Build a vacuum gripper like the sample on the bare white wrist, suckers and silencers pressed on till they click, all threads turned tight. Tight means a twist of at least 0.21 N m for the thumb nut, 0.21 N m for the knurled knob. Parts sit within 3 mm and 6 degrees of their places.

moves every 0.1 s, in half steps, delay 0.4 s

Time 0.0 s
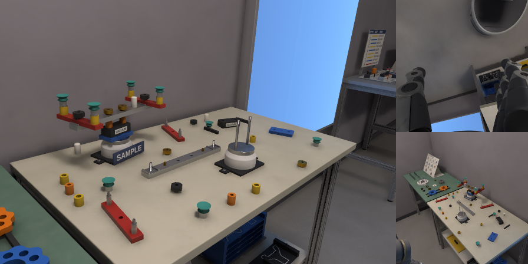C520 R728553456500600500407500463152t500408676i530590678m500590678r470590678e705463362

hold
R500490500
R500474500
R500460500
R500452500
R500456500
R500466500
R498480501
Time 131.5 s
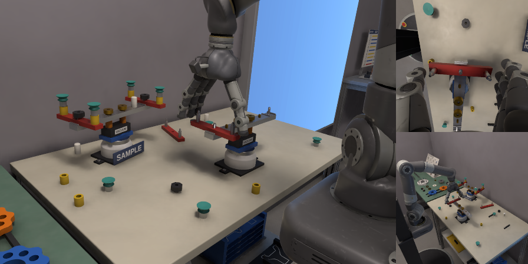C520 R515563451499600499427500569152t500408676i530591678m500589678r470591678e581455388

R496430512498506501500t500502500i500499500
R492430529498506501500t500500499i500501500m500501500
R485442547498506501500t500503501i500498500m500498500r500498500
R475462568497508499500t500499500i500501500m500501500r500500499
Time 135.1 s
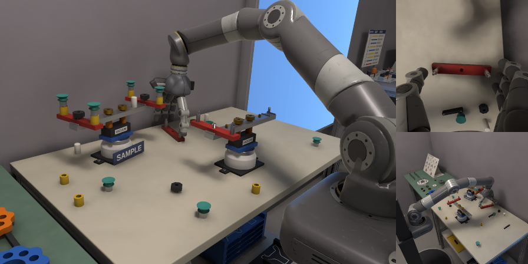C520 R484595531493600496452500588148t500413676i530584678m500585678r470585678e556506465

Rt500505501i500497500m500494501r500496500
Rt500512501i500489500m500487501r500488500
Rm500487501
Rt500510500i500490500m500488500r500489500
Rt500501500i500490500m500495500r500489500
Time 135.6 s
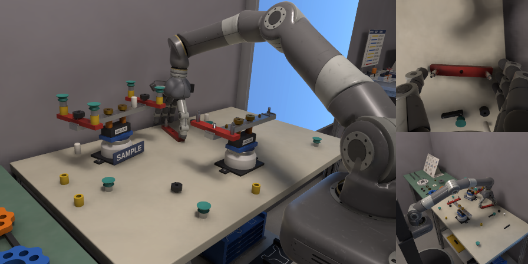C520 R484596531493600496452500588144t500415676i530583679m500582678r470582678e556506465

Rt500493500i500490500m500501500r500489500
Ri500490499r500496500
Ri500497500r500496500
Ri500496500m500501500r500497500
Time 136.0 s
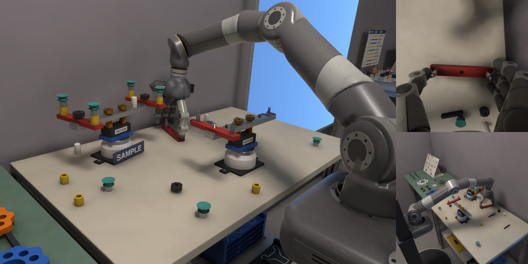C520 R484596531493600496452500588128t500422676i530569679m500573678r470567678e556506465

Rt500510501i500500501m500497500r500498500
Rt500509500i500498500r500498500
Rt500516500m500489500
Rt500506500i500501500m500499501
Rt500506501i500499500m500495501r500497500
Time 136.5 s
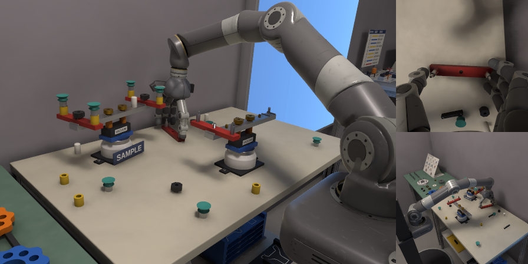C520 R484596531493600496452500588134t500417676i530562678m500575678r470562678e556506465

Rt500509502i500497500m500491502r500495500
Rt500512502i500495500m500489502r500494500
R500496500t500513501i500493500m500486501r500493500
R503480501500498500500t500514501i500494500m500484502r500494500
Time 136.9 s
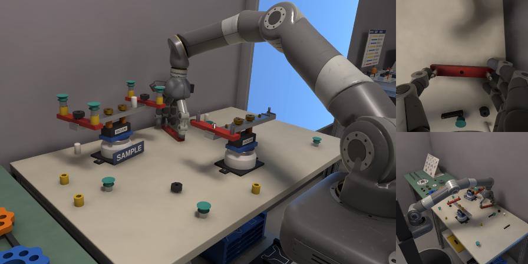C520 R484597531493600496452500588128t500424676i530562679m500575678r470561678e556506465

R509460499i500495500m500483502r500495500
R525440494500496500500m500481502
R539428487500492500500m500482502
R559426476500492500500
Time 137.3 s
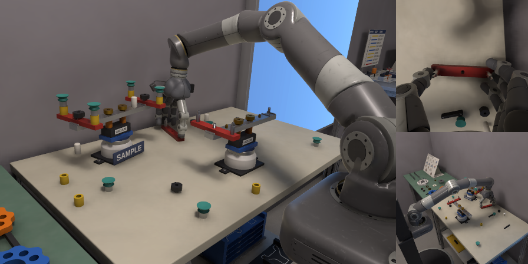C520 R484596531493600496452500588126t500427677i530556679m500576677r470554678e556505465

R575430468499492498500
R586440464499490498500
R589448461499490498500e571434454
R593454459497490499500t500511501m500485502
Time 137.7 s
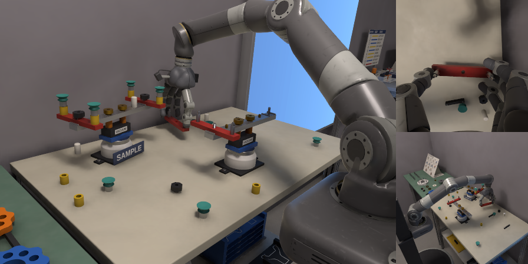C520 R492581528492600496448499585126t500428676i530553679m500577677r470551678e564494460

R593456459497490499500
R593456456497490499500t500510501
R592454458497490499500r500501500
R593454459499492498500t500509501
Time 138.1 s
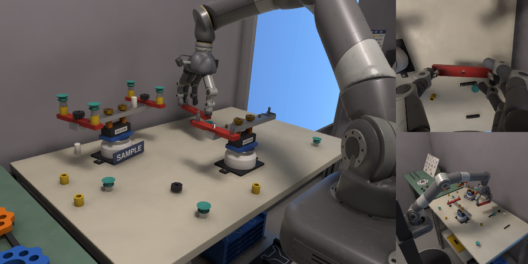C520 R512569520493600496441499581126t500428676i530553679m500577677r470551678e579479449

R593456459499492498500i500501500
R592456458497490499500
R591458460496490498500m500483502
R584464465496492498500m500482502
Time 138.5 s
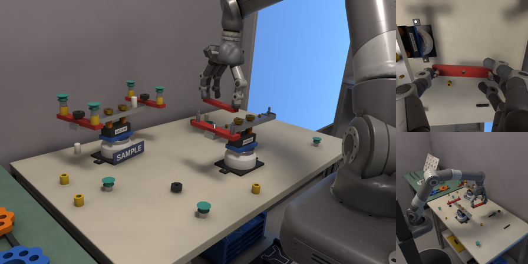C520 R529561512493600496436499577126t500428676i530553679m500577677r470551678e589467433

R574474467497494499500
R558492475499494498500m500484502
R541512483499496498500
R521524491497498499500
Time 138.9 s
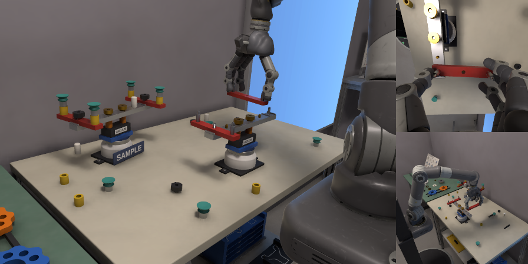C520 R549552503494600495431499572126t500428676i530553679m500577677r470551678e592460416

R508526497497498499500
R502518499
R500506500
hold
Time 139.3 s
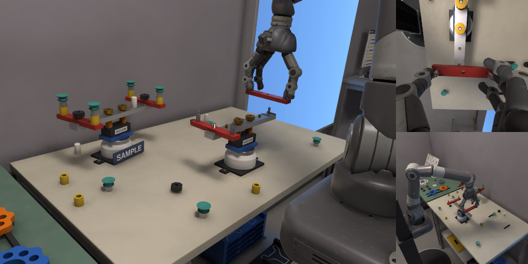C520 R561552498494600495428499570126t500428676i530553679m500577677r470551678e592458410

hold
R502500499
R502504496
R504506495
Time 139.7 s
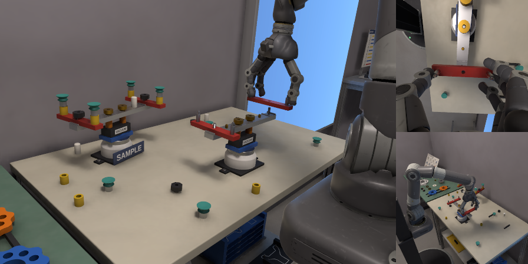C520 R561555498494600494428500569126t500428676i530553679m500577677r470551678e593458411

R503508498
R500510500e509502506
R500510500
R503510501
R500510500
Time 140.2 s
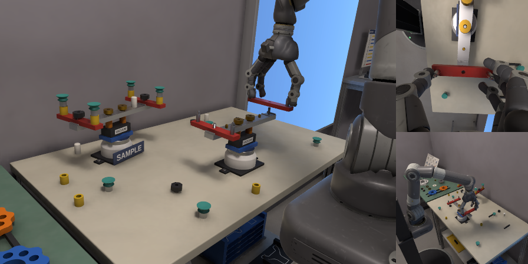C520 R562556497494600494428500569126t500428676i530553679m500577677r470551678e593458411

R497510499
R500510500500502500500
R502510499
R500510500
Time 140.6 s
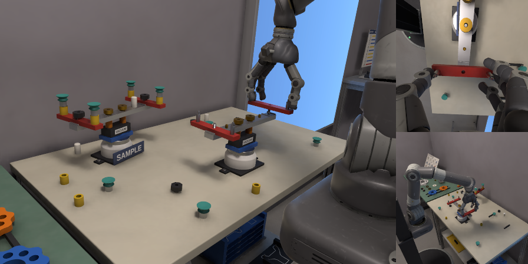C520 R562558497494600494428500569126t500428676i530553679m500577677r470551678e594458412

R500510500
R500508500
hold
R500500500
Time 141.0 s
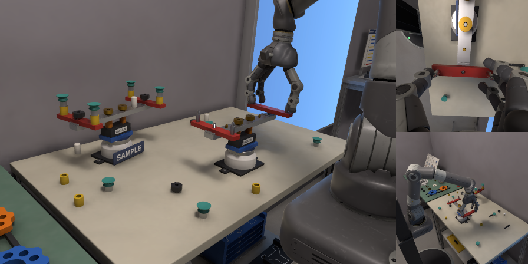C520 R562561497494600494428500570126t500428676i530553679m500577677r470551678e594459413

hold
hold
Rt500508501i500502500m500485502r500503500
Rt500502502i500513500m500491503r500517501
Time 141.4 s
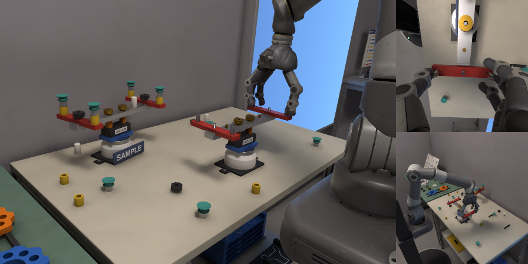C520 R562563497494600494428500570126t500428676i530553679m500577677r470551678e594459413

Rt500492502i500543495m500502503r500537498
Rt500482500i500553489m500509502r500558487
Rt500480498i500548485m500513500r500550484
Rt500490499i500529486r500533484
Rt500497500i500516490m500506499r500515489
Rt500498500i500511492m500502500r500510492
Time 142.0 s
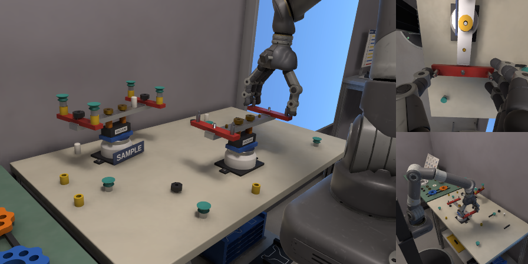C520 R562562497494600494428500570136t500420678i530589676m500580679r470586677e594459413

Rt500498499i500508494r500507494
R500494500t500506499m500492500
R501476502t500512500m500488500
R500454500t500511500m500489500
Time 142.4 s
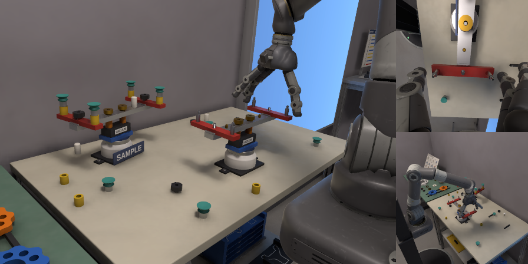C520 R562562497494600494428500570152t500408676i530622659m500591678r470623659e594459413

R498436497t500509499m500490499
R488428489501502497500t500508499m500489499
R474434474501502497500t500507500m500489500
R457444459t500507500m500488500
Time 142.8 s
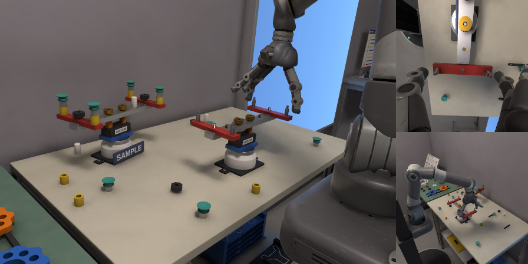C520 R562557497494600494428500570139t500418677i530624658m500580678r470620661e593458411

R440458444502502499500t500507500m500487500
R431472433t500507500m500488500
R425486427501502497500t500507499m500488500
R423496426t500508499m500488500
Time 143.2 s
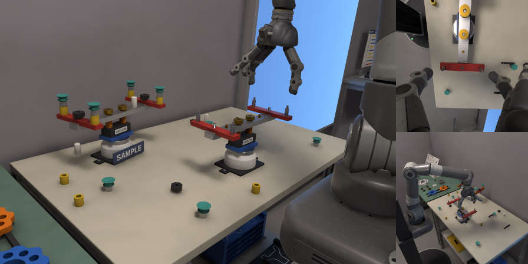C520 R555541490495600495429500570115t500427676i530624658m500565678r470620661e589456403

R423506426500502500500t500509499m500488500
R425510425500502500500t500509500m500488500e478502455
R426514426500502500500t500510500m500488500e481504460
R426520429502502499500t500510500m500488500e486504466
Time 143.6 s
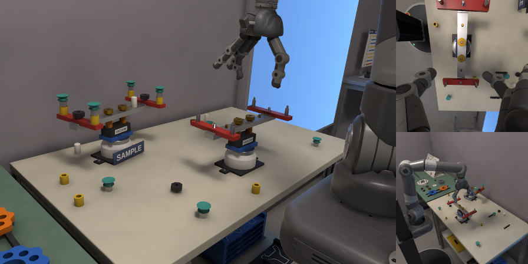C520 R540539476497600497430500571095t500434676i530624658m500552678r470620661e583455390

R425522427502502499500t500510500m500495500e491502475
R425526427500502500500t500512500m500495500e495500484
R428532430500502500500t500512500m500497500e497500495
R431540433500502500500t500512500e498500508
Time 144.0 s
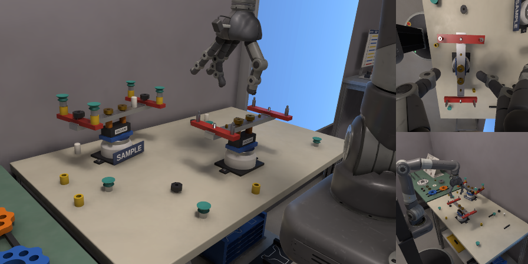C520 R523542460498600498431500573071t500444676i530624658m500538678r470620661e579456380

R432548435501502502500t500512500e504498528
R439558442503502501500t500502500m500495499r500504496
R452564452t500501500m500499500r500505496
R460568464500502500500t500502500m500498500
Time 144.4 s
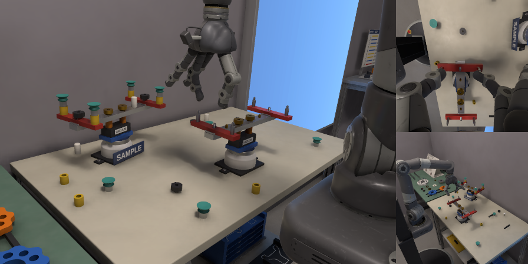C520 R507549444500600499433501574053t500457676i530624658m500533678r470620661e578456380

R469582475t500507499i500499501m500492498r500502498
R480594484501502502500t500501500i500501499m500501500r500503497
R492588491t500502500r500504497e474518552
R499574498e476514537
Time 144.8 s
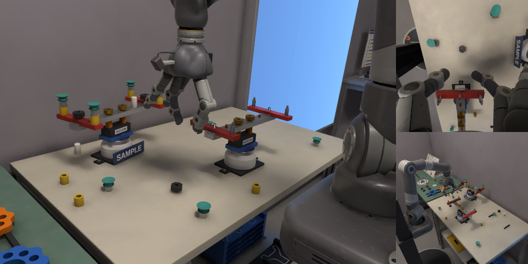C520 R495565432501600500434501575046t500462676i530624658m500531678r470622660e581456401

R502556503t500501500i500502498m500503501r500504496
R502540503
R501520502
Ri500503497
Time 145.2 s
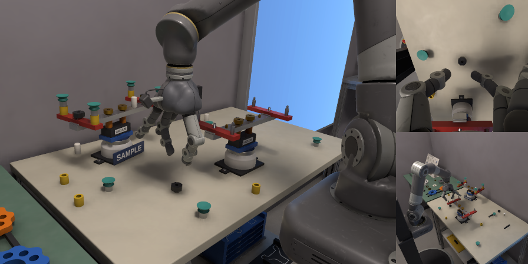C520 R493584431501600500435501576044t500464676i530623659m500531678r470624658e576461417

hold
hold
R500516500500498500500
R500534500
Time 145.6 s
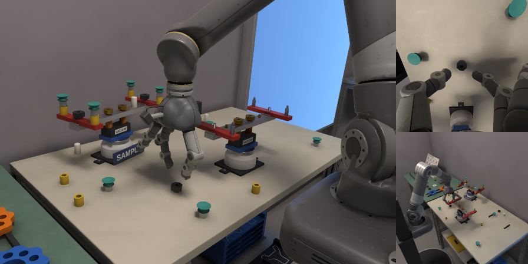C520 R493587431500600500435500576044t500465676i530623659m500532678r470625657e574462420

R500546500
R500546500
R500538500
R500526500
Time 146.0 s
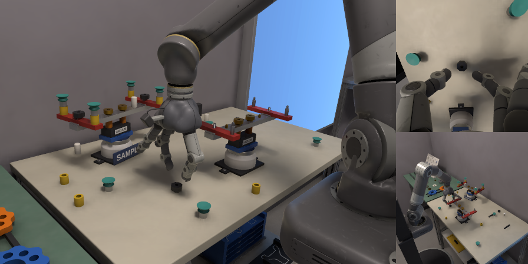C520 R494591431500600500434500575044t500465676i530623659m500532678r470625657e572463422

R500512500
hold
hold
Rt500504500i500502498m500495500
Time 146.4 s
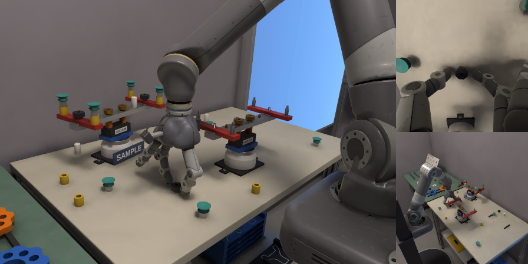C520 R493600431501600500434500575044t500465676i530622659m500532678r470625657e568466427

Rt500512500m500488500
Rm500488500
Rt500512500m500487500
Rt500512500m500493500
Rt500502499m500495498r500499501
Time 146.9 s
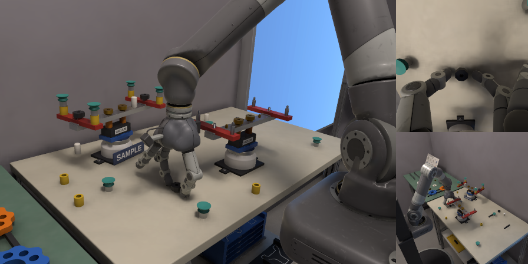C520 R493600431500600501434500575032t500470676i530622660m500526678r470625657e568466427

R500502500t500505497i500500499m500488494r500495505
Rt500508495i500496503m500480491r500493506
R500498500t500510495i500493506r500493506
R500480500t500512496i500494505r500492506
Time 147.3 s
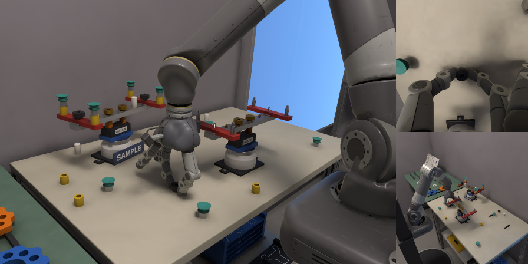C520 R493600431500600501434500575024t500476677i530621660m500523679r470625657e568466427

R500460500i500495503r500492506
R502438499i500496503m500482494r500492506e532480468
R502424499i500497502r500492505
R501410502498504501500r500492505
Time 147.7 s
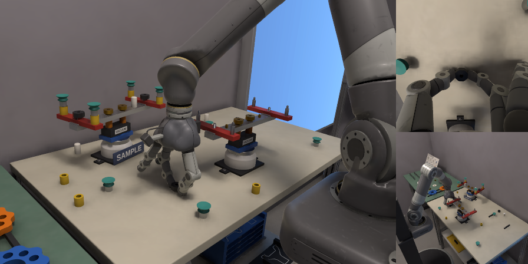C520 R493598431500600500434500575022t500475675i530614666m500520678r470617663e569466426

R499398503498510501500r500492505
R506394506499522498500m500482493r500492505
R511398510499530498500i500499501
R522408519499534498500
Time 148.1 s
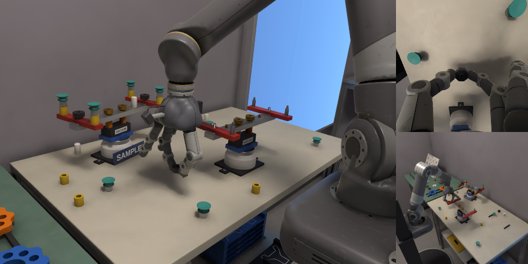C520 R494579431499600500436499577022t500475675i530608670m500521678r470606671e576460415

R534418530499534498500
R546442542499530498500
R556464550499528498500
R564484554499530498500
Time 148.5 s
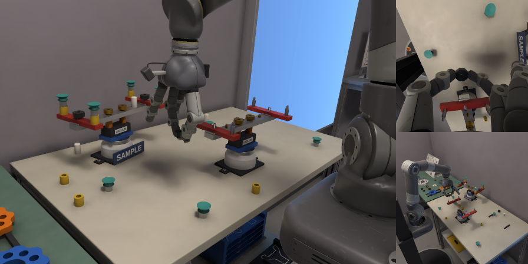C520 R496560434499600501452499588022t500475675i530608670m500521678r470600675e580455393

R564498554499530498500e494502483
R550514544499526498500
R534528530500520500500
R517532515502512499500
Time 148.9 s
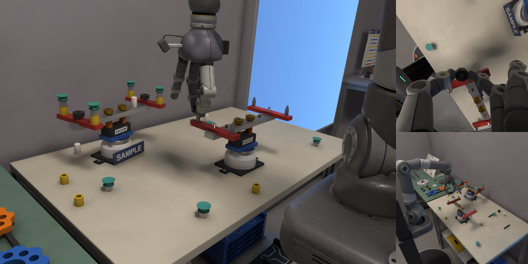C520 R508551444499600500473499596022t500475675i530606672m500521678r470599675e579456380

R508530505502506499500
R501518502
hold
hold
